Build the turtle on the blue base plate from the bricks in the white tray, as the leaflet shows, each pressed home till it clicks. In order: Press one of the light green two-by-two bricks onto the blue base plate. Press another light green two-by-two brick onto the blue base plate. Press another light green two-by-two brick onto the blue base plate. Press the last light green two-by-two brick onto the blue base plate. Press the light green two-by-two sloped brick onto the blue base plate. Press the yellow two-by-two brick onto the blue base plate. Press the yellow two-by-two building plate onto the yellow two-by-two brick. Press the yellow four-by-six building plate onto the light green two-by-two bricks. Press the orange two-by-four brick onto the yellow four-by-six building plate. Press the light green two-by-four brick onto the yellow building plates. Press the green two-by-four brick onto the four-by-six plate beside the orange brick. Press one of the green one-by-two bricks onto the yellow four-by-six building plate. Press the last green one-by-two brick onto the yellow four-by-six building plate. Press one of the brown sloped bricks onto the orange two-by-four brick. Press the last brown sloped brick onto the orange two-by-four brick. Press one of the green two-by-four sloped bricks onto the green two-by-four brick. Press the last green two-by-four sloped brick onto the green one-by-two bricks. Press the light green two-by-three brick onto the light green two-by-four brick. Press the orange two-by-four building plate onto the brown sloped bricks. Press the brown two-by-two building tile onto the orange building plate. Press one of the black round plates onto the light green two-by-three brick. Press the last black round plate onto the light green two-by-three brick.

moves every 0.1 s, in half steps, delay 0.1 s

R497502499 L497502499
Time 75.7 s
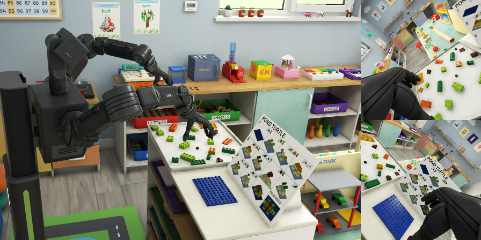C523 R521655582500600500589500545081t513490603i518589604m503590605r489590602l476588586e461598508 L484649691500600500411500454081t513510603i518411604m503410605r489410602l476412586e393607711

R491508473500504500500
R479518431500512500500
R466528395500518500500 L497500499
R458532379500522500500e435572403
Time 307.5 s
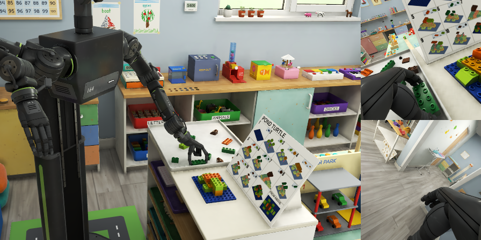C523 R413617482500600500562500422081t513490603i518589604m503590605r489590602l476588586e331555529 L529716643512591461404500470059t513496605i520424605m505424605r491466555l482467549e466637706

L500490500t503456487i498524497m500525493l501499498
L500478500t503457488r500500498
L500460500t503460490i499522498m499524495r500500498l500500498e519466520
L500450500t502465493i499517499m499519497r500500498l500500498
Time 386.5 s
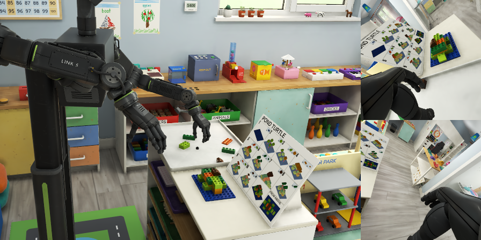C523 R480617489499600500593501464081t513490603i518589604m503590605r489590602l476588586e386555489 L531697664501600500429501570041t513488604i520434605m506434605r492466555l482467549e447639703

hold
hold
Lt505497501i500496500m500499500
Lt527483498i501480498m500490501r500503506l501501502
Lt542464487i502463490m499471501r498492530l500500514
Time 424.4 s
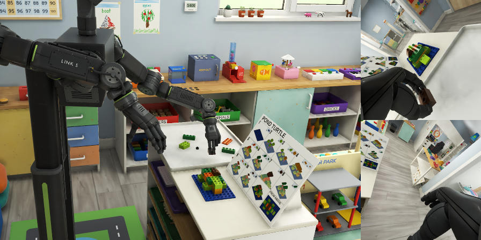C523 R480617489499600500593501464081t513490603i518589604m503590605r489590602l476588586e386555489 L544708657514599502488500599026t513480604i520441605m506441605r492465548l482465543e468640685

L384502474498502501500t503469488i499516495m500515494
L379504473t503473490i499515496m500513495
L412506480t502477492i499512497m500511496
L460508492498502501500t501482495i499509498m499509497
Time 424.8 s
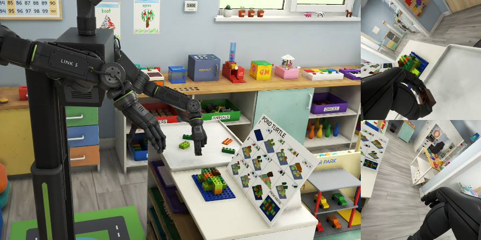C523 R480617489499600500593501464081t513490603i518589604m503590605r489590602l476588586e386555489 L528708653514599502489500599026t513480604i520441605m505441605r491464547l482465543e453642696

L532508509t501486496i499507498m499507498
L584508522498502501500t501488497i499506498m499506498
L610506527500502500500t501490498i499505499m500505499
L610504527t501486497i499507499m500506498
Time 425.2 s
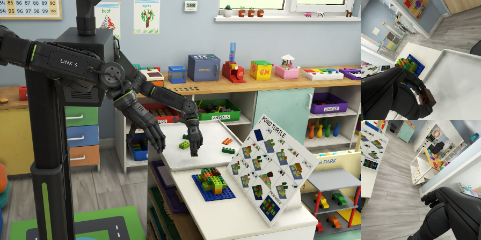C523 R480617489500600500593500464081t513490603i518589604m503590605r489590602l476588586e386555489 L526709653514599501490501599027t513481604i520441605m505441605r492464547l482465543e453643695

L593506521t502476492i499511497m500511496r500500501
L574508518t503469488i498516495m499515494
L545518510
L522528506
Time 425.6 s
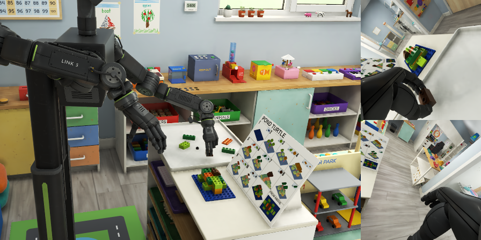C523 R480617489499600500593501464081t513490603i518589604m503590605r489590602l476588586e386555489 L543710657514599500490501600026t513480604i520441605m505441605r492464547l482465543e469640683

L506532504t503472490i499515496r500500499
L501530502t502475491i499514496m500513495
L500524500t501478493i499512497m501511496
L498520501t501482495i499510498m501509497
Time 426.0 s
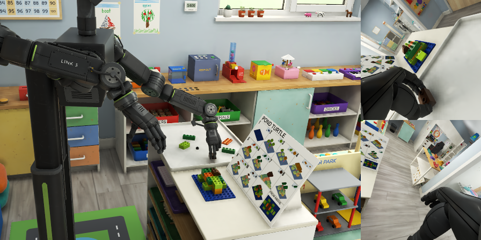C523 R480617489499600500593501464081t513490603i518589604m503590605r489590602l476588586e386555489 L546714657514599501490501600026t513480604i519441605m504442605r492464547l482465543e475639677

Lt501484496i500508498m500508498r500499500
Lt500486497m499507498
Lt500488497i500506498m499506498
Li499506499m500506498
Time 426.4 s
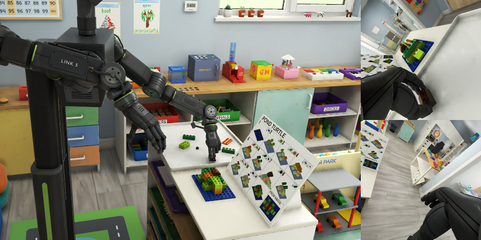C523 R480617489499600500593501464081t513490603i518589604m503590605r489590602l476588586e386555489 L546716657514599501490500600027t513481604i520441605m505441605r492464547l482465543e476638675

Lt502482495i499508498m500508497
Lt503475492i498512497m500512496
Lt503471490i498514496m499514495
L501502502
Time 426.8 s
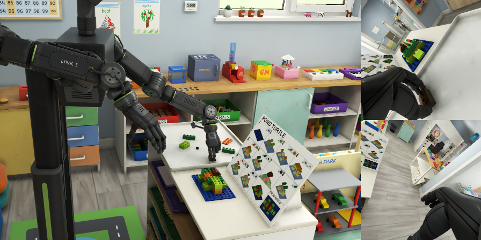C523 R480617489499600500593501464081t513490603i518589604m503590605r489590602l476588586e386555489 L546716657514599501490500600026t513480604i520441605m506441605r492464547l482465543e476638675

hold
Lt503474490m500513495
L501502502t502477492i499512497m500511496
Lt502480494i500511498m500510497
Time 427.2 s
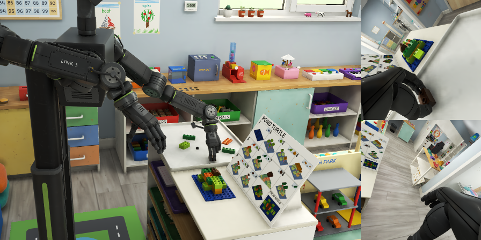C523 R480617489499600500593501464081t513490603i518589604m503590605r489590602l476588586e386555489 L546716657514599501490500600026t513480604i519441605m505442605r492464547l482465543e476638675

Lt501481495i500510498m500509497
Lt501483495i499509498
Lt501485496i499508498m500508497
Lt501492499i499504499m500504499
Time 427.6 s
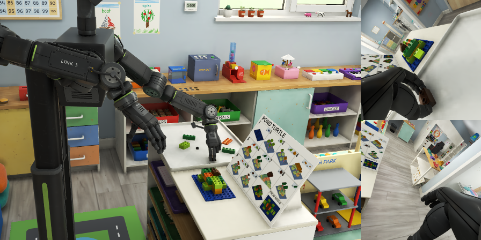C523 R480617489499600500593501464081t513490603i518589604m503590605r489590602l476588586e386555489 L546716658514599501490500600026t513480604i520441606m506441605r492464547l482465543e476638674

Lt500499500i501500500m499500500
Lt500501500i500499500m500499500
Li500498500m500498500
Lt500501500i500498500m500498500
Lt500502500i500497500m500497500
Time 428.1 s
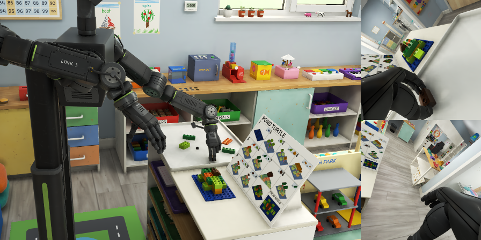C523 R480617489499600500593501464081t513490603i518589604m503590605r489590602l476588586e386555489 L546716658514599501490500600031t512483605i520440606m506439606r492464547l482465543e476638674

Lt500508500i500493500m500492500r500502502l500500502
Li500493500r500501502l500501502
Lt500505500r500502505l500502505
Lr500500504l500501503
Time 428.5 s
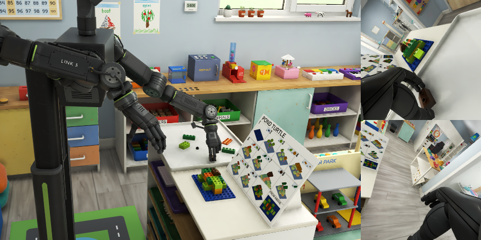C523 R480617489499600500593501464081t513490603i518589604m503590605r489590602l476588586e386555489 L546716658514599501490500600044t512489605i520433606m506432606r492465549l482466545e476638674

Lr500501502
Lr500500502l500500501
Ll500500501
hold
Lr500501502l501500502
L500500500
L501492502
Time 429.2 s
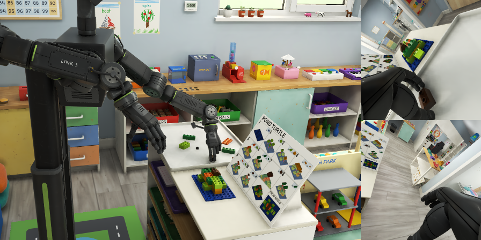C523 R480617489499600500593501464081t513490603i518589604m503590605r489590602l476588586e386555489 L546716658514599501490500600046t512490605i520432606m506431606r492466554l482467548e476638674

L501482502r500500501
L501468502
L503456501
L505450502
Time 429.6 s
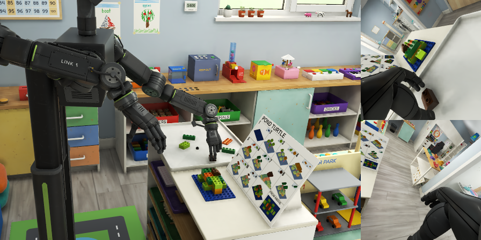C523 R480617489499600500593501464081t513490603i518589604m503590605r489590602l476588586e386555489 L546714658514599501490500600046t512490605i520432606m506431606r492467555l482467550e475638677

L510448503
L510458503501498502500
hold
hold
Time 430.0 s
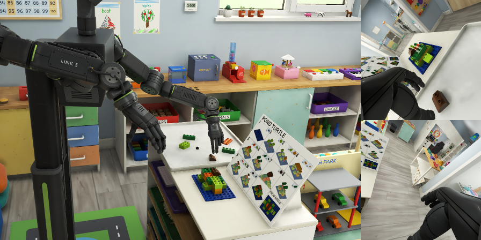C523 R480617489499600500593501464081t513490603i518589604m503590605r489590602l476588586e386555489 L548705658514599502490500600046t512490605i520432606m506431606r492467556l482467550e473637682

L498500501498500501500
hold
hold
L490522502499502498500
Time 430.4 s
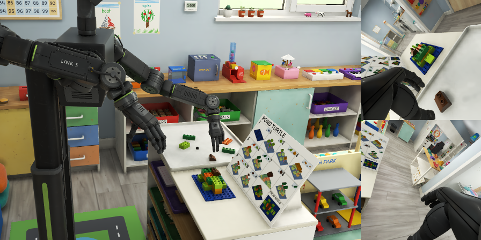C523 R480617489499600500593501464081t513490603i518589604m503590605r489590602l476588586e386555489 L548704658513599502490500599046t512490605i520432606m506431606r492467556l482467550e473637682

L483544500499504498500
L485556500
L492554501
L498546501
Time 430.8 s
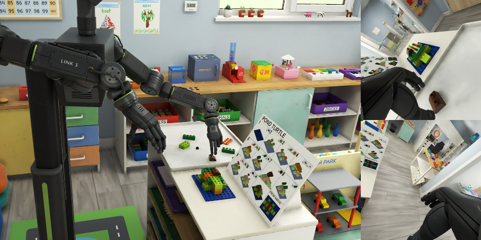C523 R480617489499600500593501464081t513490603i518589604m503590605r489590602l476588586e386555489 L546709658514599501491501600046t512490605i520432606m506431606r492467556l482467550e473638680

L498538501
L498526501
hold
hold
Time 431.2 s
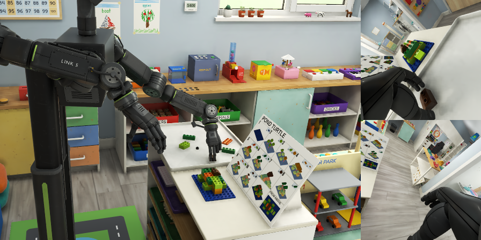C523 R480617489499600500593501464081t513490603i518589604m503590605r489590602l476588586e386555489 L546716658514599500491501600046t512490605i520432606m506431606r492467556l482467550e476638675

hold
hold
Lt500494500i500506500m500506500
Lt500489500i500511500m500512500
Lt501494499i499503499m500503499
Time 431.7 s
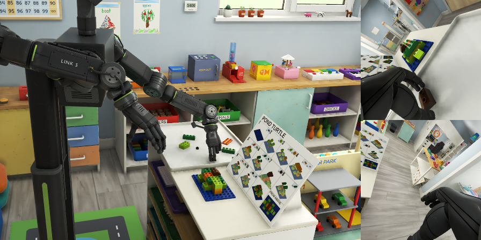C523 R480617489499600500593501464081t513490603i518589604m503590605r489590602l476588586e386555489 L546716658514599501491500600044t512489605i520433606m506432606r492467556l482467550e477638674

Lt502480496i499509498m499510497r500500498l500500499
Lt500498500i500504500m500504500r499500500l500500501
Lt500497500i500503500m500503500
Lt501481494i499510497m500510496r500499499l500500499
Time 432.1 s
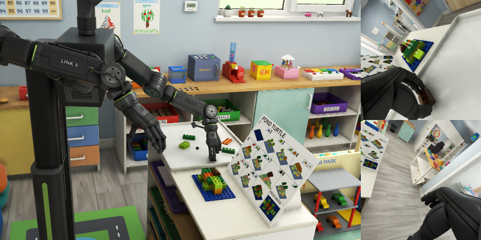C523 R480617489499600500593501464081t513490603i518589604m503590605r489590602l476588586e386555489 L546716658514599501491500600028t513480604i520439605m505440605r492467555l482467549e477638674

Lt504464484i498517494m499516492r500500497
L501496502t505461481i498518494m499517492l501500498
L501484502t505460480i497521493m499520492r500500498l501500498
L500468500r500500498
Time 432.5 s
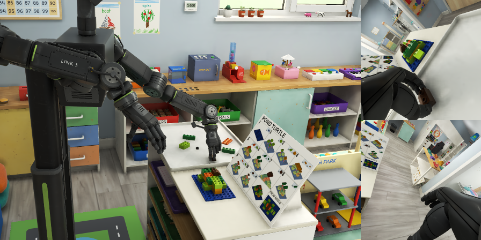C523 R480617489499600500593501464081t513490603i518589604m503590605r489590602l476588586e386555489 L546716658514599501491500600025t513479604i520441605m505441604r491466553l482467548e477638674

L498454501t504465484i498520494m499518493r500500498l500500498e473498552
L496454502t503470488i499516496m499516494r500500498l500500498
L496470502t502475491i500514496m499513495r500500498
Lt501480493i500511497m500511496r500500498l500499498
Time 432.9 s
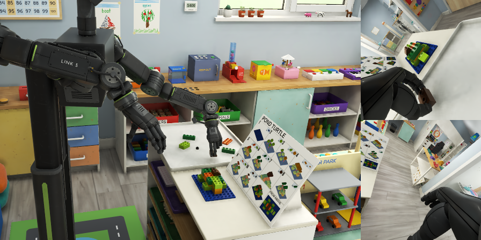C523 R480617489499600500593501464081t513490603i518589604m503590605r489590602l476588586e386555489 L546709658514599501491500600025t513479604i519441605m505441605r492467551l482467546e473638681

Lt501484495i500509498m500509497r500499498
Lt501486496i499507498m500507498l500499498
Lt501487497i499507499r500499499
L498504501t501482495i499509498m500508497r500499499l500499499
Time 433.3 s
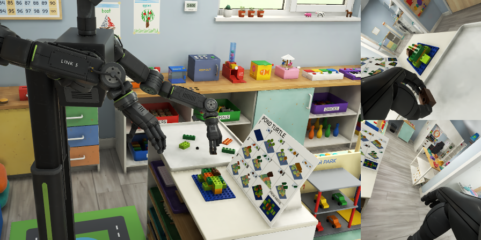C523 R480617489499600500593501464081t513490603i518589604m503590605r489590602l476588586e386555489 L546708658514599501491500600027t513480604i520441605m505441605r492466549l482466544e472638682

L498516501t502476492i499512497m499511496
L498528501498498501500t503469488i498515495m499514494r500499499
L498534501t504467487i498516495m499516494
L499534503r500499499
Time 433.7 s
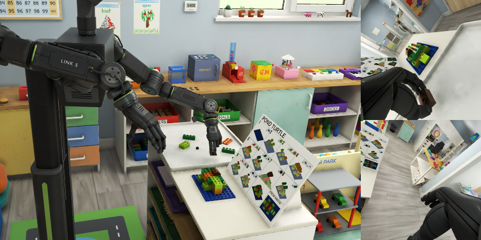C523 R480617489499600500593501464081t513490603i518589604m503590605r489590602l476588586e386555489 L546709658514599501491501600026t512480604i520441605m505441605r492465548l482465543e473638681

L498530501
L498524501t503471489i498514496m500514495
L498520501t503476492i498512497m500511496
L501516502t502480494i499510498m500509497
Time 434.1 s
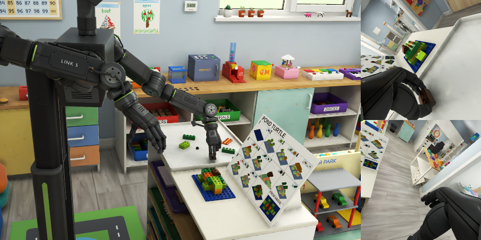C523 R480617489499600500593501464081t513490603i518589604m503590605r489590602l476588586e386555489 L546715658514599500490501600026t512480604i520442605m505441605r492464547l482465543e475638677

Lt502483495i499508498m499508497
Lt502485496i499507498m499507498
L498504501t501487497m500507498
Lt501484496i499508498m500508498
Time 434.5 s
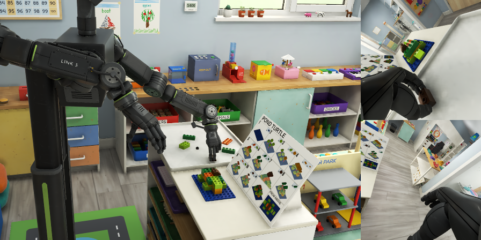C523 R480617489499600500593501464081t513490603i518589604m503590605r489590602l476588586e386555489 L546716658514599500490501600026t513480604i519441605m505441605r492464547l482465543e477638674

Lt502477493i499512497m500511496
Lt503470489i499515496m499514495
Lt501484496i499508499m500507498
Lt500501500i499500500m501500500
Lt500502500i500499500m500499500
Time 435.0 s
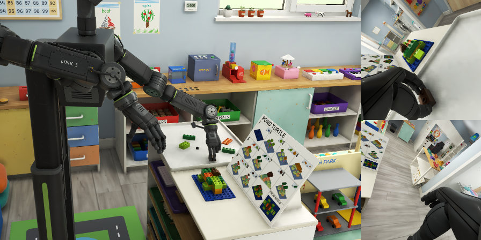C523 R480617489499600500593501464081t513490603i518589604m503590605r489590602l476588586e386555489 L546716658514599500490501600026t513480604i520441605m505441605r492464547l482465543e477638674

Lt500502500i500498500m500498500
L501502502t500502500i500498500m500498500
Lt500502500i500497500m500497500
Lt500507500i500493500m500493500r500501503l500501502
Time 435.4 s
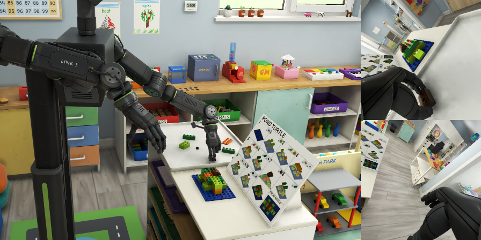C523 R480617489499600500593501464081t513490603i518589604m503590605r489590602l476588586e386555489 L546716658514599500490501600032t512483604i519438605m506439605r492464547l482465543e477638674

hold
Lr500501506l501502505
Lr500501504l500500503
Li501499500r500500503l500500503
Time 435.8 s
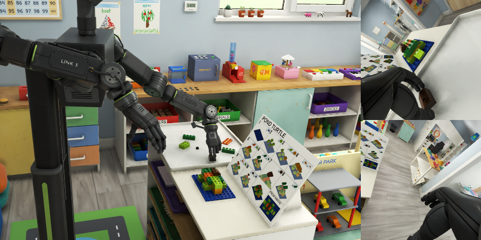C523 R480617489499600500593501464081t513490603i518589604m503590605r489590602l476588586e386555489 L546716658514599500490501600045t512489604i519432605m506432605r492465551l482467547e477638674

Lr500500502
hold
Lr500501502l501501502
L498500501
hold
L499492503
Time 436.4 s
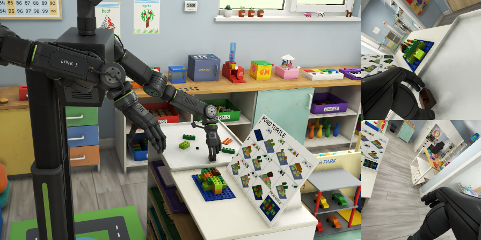C523 R480617489499600500593501464081t513490603i518589604m503590605r489590602l476588586e386555489 L546716658514599500490501600045t512490604i520431605m506432605r492466555l482467550e477638674

L501482502
L503468501
L504456500502500499500
L507450501
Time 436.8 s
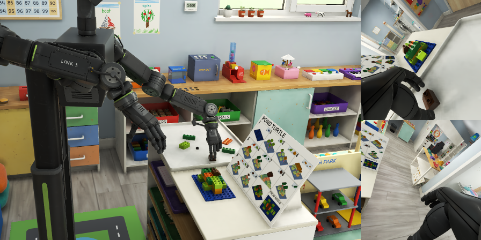C523 R480617489499600500593501464081t513490603i518589604m503590605r489590602l476588586e386555489 L546713658514599500490501600045t512490604i520431605m506432605r492466555l482467550e475638677

L510450503
L510460503500498500500
hold
hold
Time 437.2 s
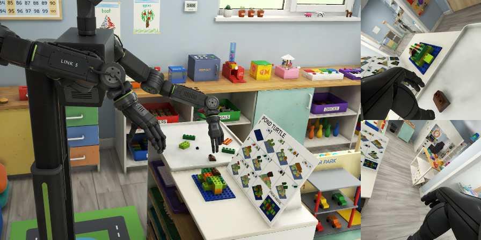C523 R480617489499600500593501464081t513490603i518589604m503590605r489590602l476588586e386555489 L548704658514599502490500599045t512490604i520431605m506432605r492466555l482467550e473637682

hold
L500500500
hold
hold
L498502501
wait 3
L487522501
L480542499
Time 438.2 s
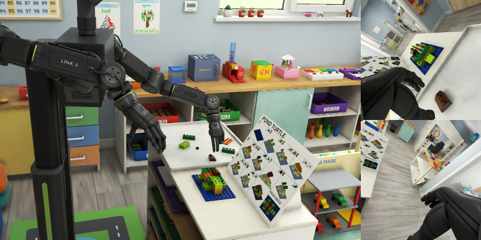C523 R480617489499600500593501464081t513490603i518589604m503590605r489590602l476588586e386555489 L548704658514599502490500599045t512490604i520431605m506432605r492466555l482467550e473637683

L480556499
L488554498
L496548502
L500538500
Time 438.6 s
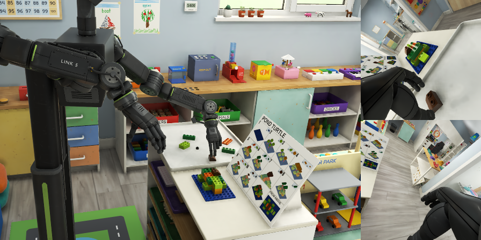C523 R480617489499600500593501464081t513490603i518589604m503590605r489590602l476588586e386555489 L546710658514599501490500599045t512490604i520431605m506432605r492466555l482467550e473639680

L500526500
hold
hold
L499502503
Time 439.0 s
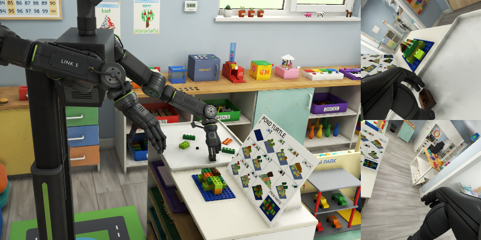C523 R480617489499600500593501464081t513490603i518589604m503590605r489590602l476588586e386555489 L546716657514599501490500599045t512490604i520431605m506432605r492466555l482467550e475639675

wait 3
Lt500497500i500503500m500503500
Lt500491500i500508500m500509500
Lt500497500i500503500m500503500
Lt501488498i499506499m500506498r500500499l500500499
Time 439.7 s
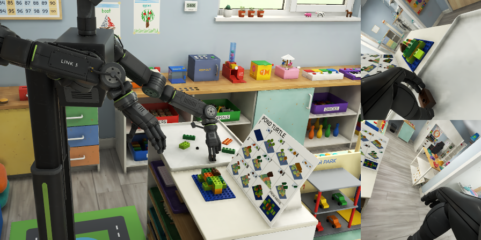C523 R480617489499600500593501464081t513490603i518589604m503590605r489590602l476588586e386555489 L546716658514599502490500599039t513487604i520435606m506435606r492466555l482467550e475639675

Lt500499500i500503500m500503500r499500500l499500500
Lt500497500i500505500m500505500l500500501
Lt500496500i500502500m500502500l501500500
Lt502477494i499509498m499508497r500499498l501500498
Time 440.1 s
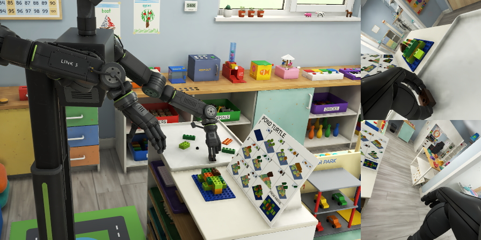C523 R480617489499600500593501464081t513490603i518589604m503590605r489590602l476588586e386555489 L546716657514599502490500599029t513482604i520440605m506440605r491467555l482467550e475639675

Lt504463484i498516495m499515493r501500497
Lt505461480i498519493m499519491l501500498
L500500500t505461480i497522492m499521491r500500498l501500498
L500490500t505462481r500500498
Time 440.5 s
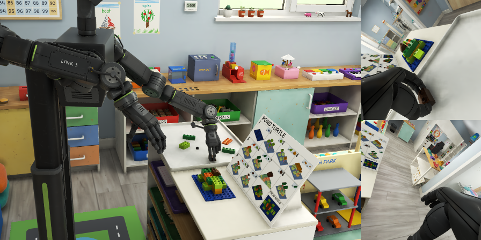C523 R480617489499600500593501464081t513490603i518589604m503590605r489590602l476588586e386555489 L546716658514599502490500599025t513478604i520440605m505440605r492466553l482467548e475639675

L499476503t504465483i498521493m500519492r500500498l500500498
L499460503t503469487i500518495m501516494r500500498l500500498
L498450501t501474490i500515496m501513495r500500498
L498460501t500478492i499512497m500511496r500500498l500500498
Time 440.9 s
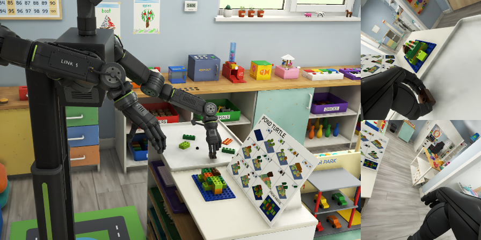C523 R480617489499600500593501464081t513490603i518589604m503590605r489590602l476588586e386555489 L546713658514599502489500599025t514479604i519440605m505441605r492467551l483467546e473639679

Lt500482495i499510498m500509497r500499498l500499498
Lt500484495i499509498m500508497
Lt500484496
Lt500485496i500508499m499508498r499499499l500499499
